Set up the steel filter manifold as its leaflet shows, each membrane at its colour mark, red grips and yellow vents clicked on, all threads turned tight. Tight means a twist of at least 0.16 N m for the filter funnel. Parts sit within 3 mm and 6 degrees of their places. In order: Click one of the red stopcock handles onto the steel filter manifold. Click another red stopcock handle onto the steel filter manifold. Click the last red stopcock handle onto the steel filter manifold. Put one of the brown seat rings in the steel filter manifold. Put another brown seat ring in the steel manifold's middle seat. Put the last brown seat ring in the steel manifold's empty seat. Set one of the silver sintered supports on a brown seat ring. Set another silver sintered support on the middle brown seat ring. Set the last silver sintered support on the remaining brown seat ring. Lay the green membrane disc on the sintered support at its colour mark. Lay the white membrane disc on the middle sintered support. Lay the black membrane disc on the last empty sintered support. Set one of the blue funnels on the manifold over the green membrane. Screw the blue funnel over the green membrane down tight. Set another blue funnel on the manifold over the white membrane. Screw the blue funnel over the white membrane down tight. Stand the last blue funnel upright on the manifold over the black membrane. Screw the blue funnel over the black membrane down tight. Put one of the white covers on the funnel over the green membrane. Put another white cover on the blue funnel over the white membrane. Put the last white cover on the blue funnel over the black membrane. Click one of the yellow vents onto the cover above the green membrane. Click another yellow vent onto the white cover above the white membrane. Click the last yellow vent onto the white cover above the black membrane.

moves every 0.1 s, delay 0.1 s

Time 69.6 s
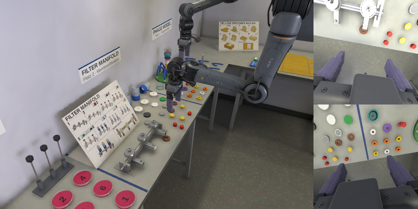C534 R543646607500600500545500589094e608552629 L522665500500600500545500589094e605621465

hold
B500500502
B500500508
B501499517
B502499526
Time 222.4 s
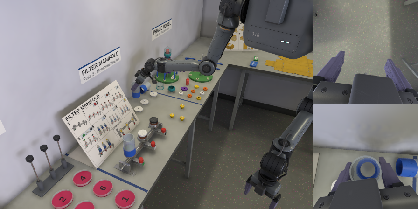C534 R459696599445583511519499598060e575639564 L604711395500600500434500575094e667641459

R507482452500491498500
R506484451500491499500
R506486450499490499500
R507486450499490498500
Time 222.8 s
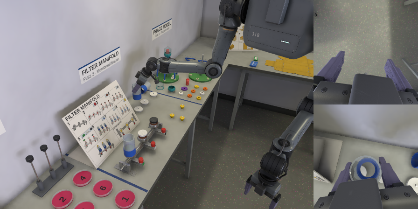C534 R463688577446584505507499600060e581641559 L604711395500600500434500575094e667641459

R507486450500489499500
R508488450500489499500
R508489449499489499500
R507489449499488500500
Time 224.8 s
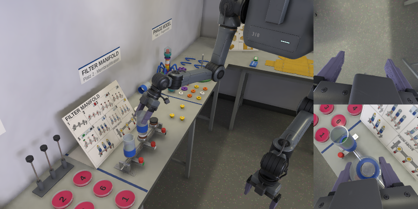C534 R479675481453582469445500584060e579640548 L604711394500600500434500575094e667641459

R500500500
R500501500
R500506500
R501511500
R501517500
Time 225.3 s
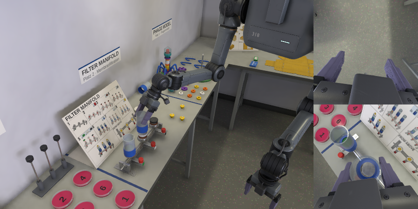C534 R478676480453582469445500584060e579640547 L604711394500600500434500575094e667641459

R500520500
R500519500
R500516500
R500511500
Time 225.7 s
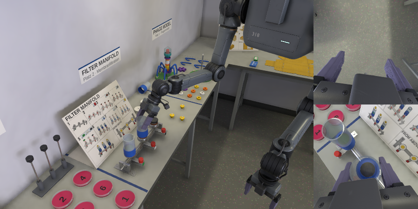C534 R479684480453582469445500584060e580640548 L604711395500600500434500575094e667641459

R500507500
hold
hold
hold
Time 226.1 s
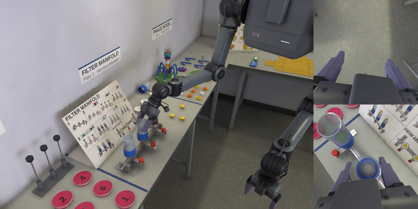C534 R479687480453582469445500584060e580640548 L604711394500600500434500575094e667641459

R500501501500500500517
hold
hold
hold
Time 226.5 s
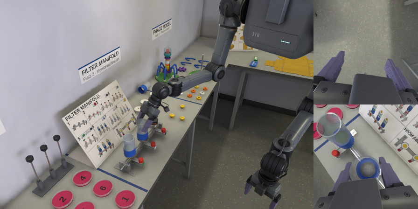C534 R479687480453582469445500584060e580640548 L604711394500600500434500575094e667641459

hold
hold
R501500500503500496500
R502502501507500490500
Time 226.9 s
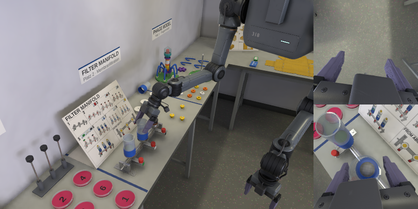C534 R479687481453582469445500584077e580640548 L604711394500600500434500575094e667641459

R502503501513496481500
R504505502520491471500
R504502503522481472500
R503499503518469482500
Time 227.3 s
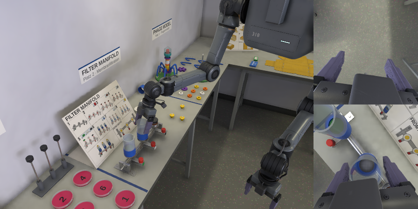C534 R480689481479597485440499580077e567635540 L604711395500600500434500575094e667641459

R503500503511460490500
R502501502505455496500
R500500500501453499500
R500500500500452500500
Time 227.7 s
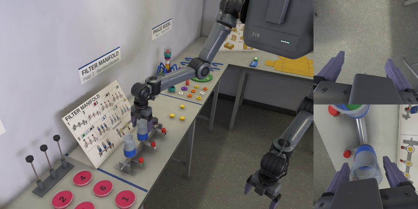C534 R481689482500600500406500534077e555629534 L604711394500600500434500575094e667641459

R500500500500452500500
R500500500500452500500
R500500499500451500500
R500500499500452500500
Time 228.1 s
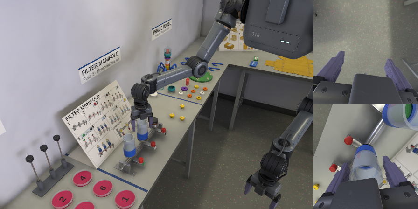C534 R481689482500600500408500461077e551627535 L604711395500600500434500575094e667641459

R500500500500452500500
R500499500500452499500
R500500501500452499500
R500500500499452500500e486489503
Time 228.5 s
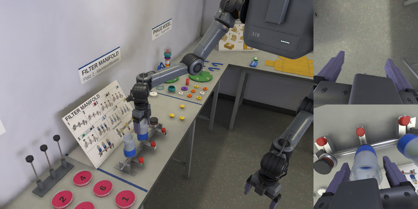C534 R481689482500600500459500409077e545623535 L604711395500600500434500575094e667641459

R500500500500452500490
R500500499500452500500
R499500500500457499500
R500500501500467499500e491493501
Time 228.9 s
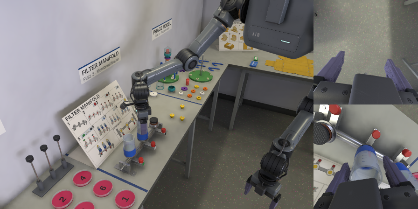C534 R481689482500600500533500405077e538617537 L604711394500600500434500575094e666641459

R500500500500480500475
R501500500500492500500
hold
hold
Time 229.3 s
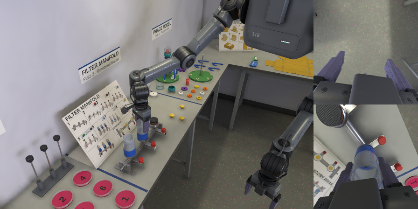C534 R481689482500600500562500422056e535615537 L604711394500600500434500575094e667641459

hold
hold
R500500500500517500500
R500500500500535500500
R500500500500545500500
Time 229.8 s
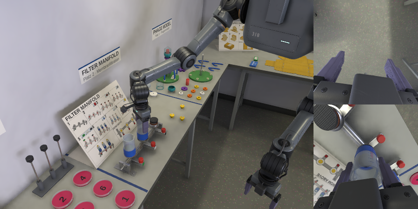C534 R481689482500600500547500412056e536616537 L604711395500600500434500575094e667641459

R500500500500549500500e518514497
R500500500500551500500
R500500500500551500500
R500500500500551500500
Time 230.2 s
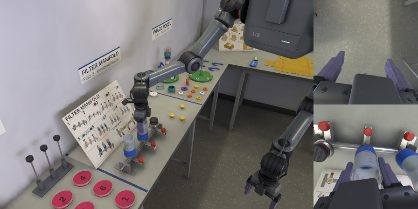C534 R481689482500600500474500403056e543621536 L604711394500600500434500575094e667641459

R500500500500550500500
R500500500500550500500
R500500500500551500500
R500500500500551500500
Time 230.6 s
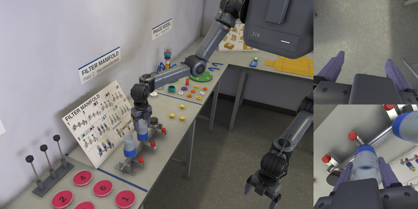C534 R481689482500600500414500450056e549626535 L604711394500600500434500575094e666641459

R500500500500550500500
R500500500500550500500
R500500500500551500500
R500500500500551500500
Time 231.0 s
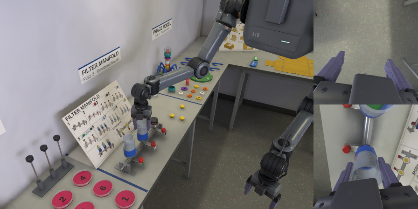C534 R481690482500600500403500525056e554628534 L604711394500600500434500575094e666641459

R500500500500550500500
R500500500500550500500
R500500500500550500500
R500500500500551500500
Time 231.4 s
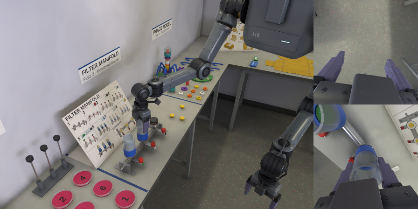C534 R481690482500600500449500586056e556629533 L604711394500600500434500575094e667641459

R500500500500551500500
R500500500500550500500
R500500500500550500500
R500500500500551500500
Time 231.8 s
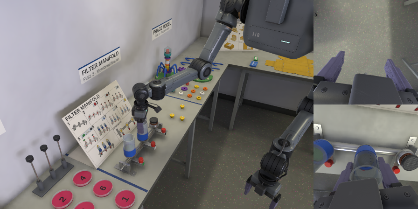C534 R481690482500600500525500597056e556628530 L604711394500600500434500575094e667641459

R500500500500550500500
R500500500500550500500
R500500500500551500500
R500500500500551500500
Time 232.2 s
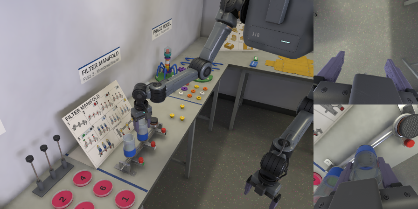C534 R481690482500600500586500551056e555625526 L604711394500600500434500575094e667641459

R500500500500551500500
R500500500500550500500
R500500500500550500500
R500500500500551500500
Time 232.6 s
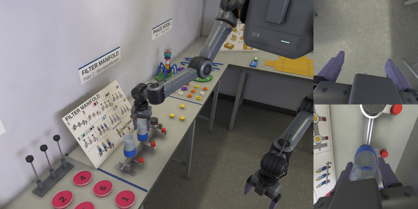C534 R481690482500600500597500476056e553620518 L604711394500600500434500575094e667641459

R500500500500550500500
R500500500500547500500
R500500500500541500500
R500500500500525500500
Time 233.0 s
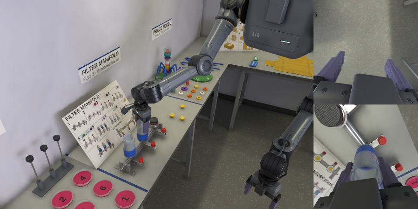C534 R481690482500600500555500417056e552614511 L604711394500600500434500575094e667641459

hold
R500499500500501500500
hold
R500499500500500500511
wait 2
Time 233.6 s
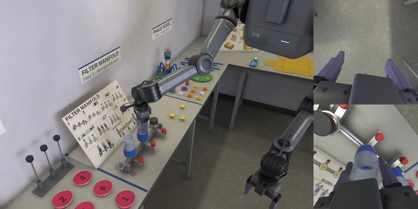C534 R481690482500600500542500409056e552612509 L604711394500600500434500575094e667641459

hold
R500500500500497500500
R500501500500482500500e501507506
R500501501500466500500
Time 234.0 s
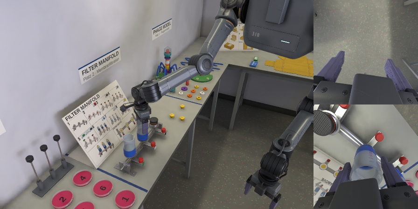C534 R481690482500600500544500410067e552612509 L604711394500600500434500575094e666641459

R500500501500456500500
R500499500500450500500
R500500500500449500500e503514518
R500501500500449499500
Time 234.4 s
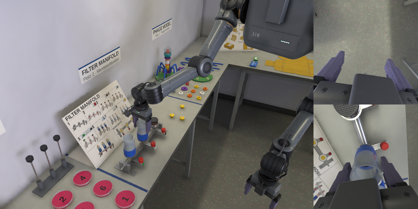C534 R481690482500600500589500454067e553617514 L604711394500600500434500575094e667641459

R500501500500449500500
R500500500499448500500
R500500500499449500500
R500500500500449500500
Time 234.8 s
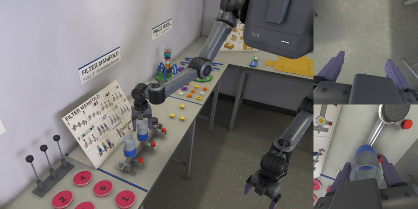C534 R481690482500600500595500531067e554623522 L604711394500600500434500575094e666641459

R500500500500449500500
R500500500500449500500
R500500500500449500500
R500500500500449500500
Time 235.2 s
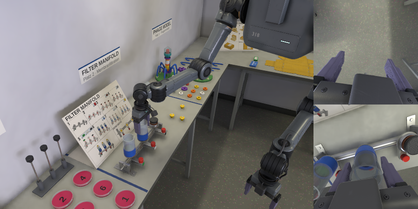C534 R481690482500600501545499590067e556627528 L604711394500600500434500575094e666641459

R499500500499449499500
R499500500500449499500
R500500500500449500500
R500500500500449500500
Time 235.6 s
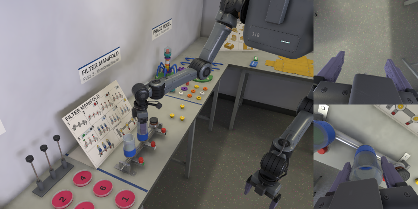C534 R481690482500600500477500597067e556628532 L604711394500600500434500575094e667641459

R500500500500449500500
R500499500499449500500
R500500500499449499500
R500500500500449500500
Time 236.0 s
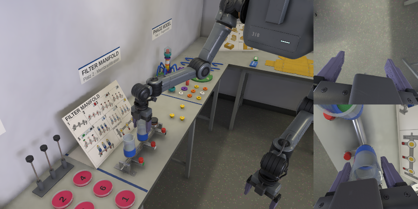C534 R481690482499600500410499543067e555629534 L604711394500600500434500575094e667641459

R499500499500449500500
R500500500500449500500
R500500500500449500500
R500500500500449500500
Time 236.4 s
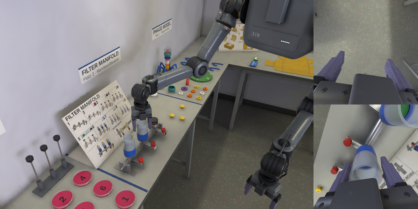C534 R481690482500600500406500466067e552627535 L604711394500600500434500575094e667641459

R500500500500449500500
R500500500500449499500
R500500500500449499500
R500499500500449500500
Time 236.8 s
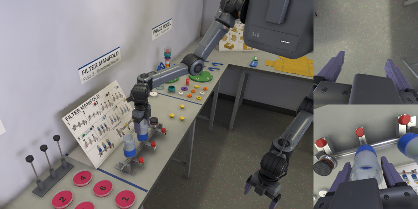C534 R481690482500600500458500409067e546623535 L604711395500600500434500575094e667641459

R500500500500449500500
R500500500500450500500
R500500500500452500500
R500500500500458499484
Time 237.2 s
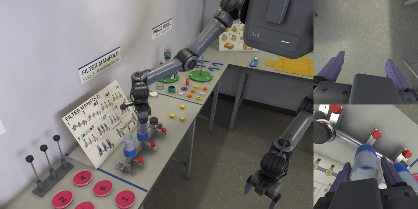C534 R481690482500600500535500406067e537617537 L604711394500600500434500575094e667641459

R500500500500476499500
R500499500500492500500
R501500500500499500500
hold
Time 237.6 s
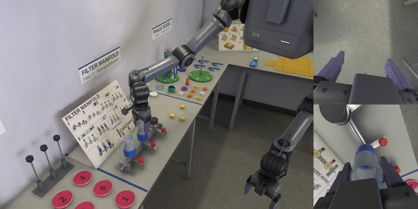C534 R481690482500600500569500428065e534614538 L604711394500600500434500575094e666641459

hold
R499501500500504500500
R499501500500519500500e507506499
R499501500500535500500
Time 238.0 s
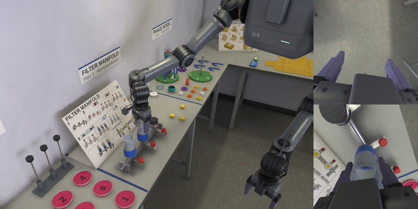C534 R481690482500600500568500426056e534614537 L604711395500600500434500575094e667641459

R499501500500546500500
R499501500500551500500
R499501500500553500500e519516497
R499501500500554500500
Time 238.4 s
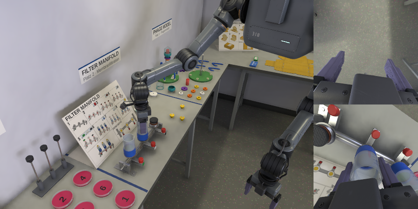C534 R481690482500600500511500401056e539619536 L604711395500600500434500575094e666641459

R499501500500554500500
R499501500499554500500
R499501500499554500500
R499501500499554500500
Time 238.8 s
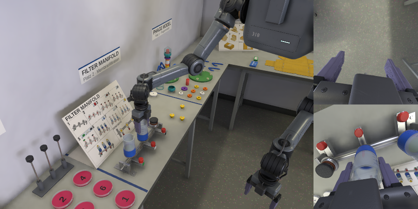C534 R481690482500600500435500424056e547625535 L604711394500600500434500575094e667641459

R499501500499554500500
R500501500499554500500
R500501500499554500500
R500501500499554501500
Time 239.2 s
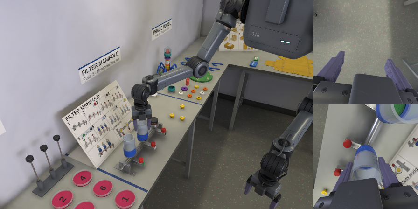C534 R481690482500600500400500495056e553628534 L604711394500600500434500575094e667641459

R500501501500553501500
R500501501500553501500
R500501500500553501500
R500501500500553501500
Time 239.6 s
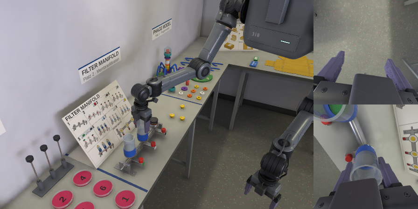C534 R481690482500600500428500570056e556629533 L604711394500600500434500575094e667641459

R500501500500552501500
R500501500500552501500
R500501500500553501500
R500501500500552501500
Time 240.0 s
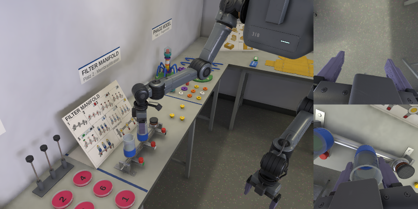C534 R481690482500600500501500600056e556628531 L604711394500600500434500575094e667641459

R500501500500552500500
R500501500500552500500
R500501500500552500500
R500501500500553500500
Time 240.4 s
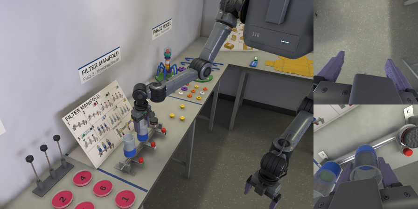C534 R481690482500600500566500575056e555626526 L604711394500600500434500575094e667641459

R500501500500553500500
R500501500500552500500
R500501500500552500500
R500501500500552500500
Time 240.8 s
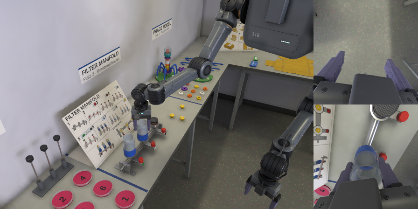C534 R481690482500600500600500494056e554621519 L604711394500600500434500575094e667641459

R500501500500550500500
R500501500499543500500
R500501500500527500500
hold
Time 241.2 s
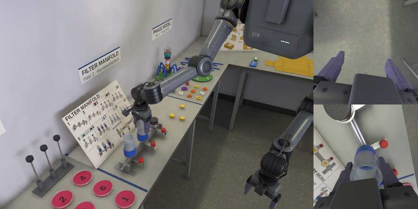C534 R481691482500600500572500430058e553615512 L604711394500600500434500575094e667641459

hold
hold
R500500500500504500514
hold
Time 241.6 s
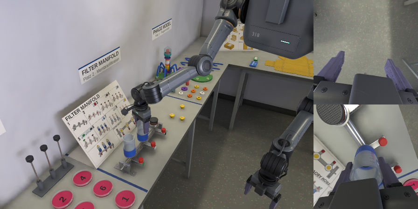C534 R481691482500600500566500425057e552614511 L604711394500600500434500575094e667641459

hold
hold
hold
hold
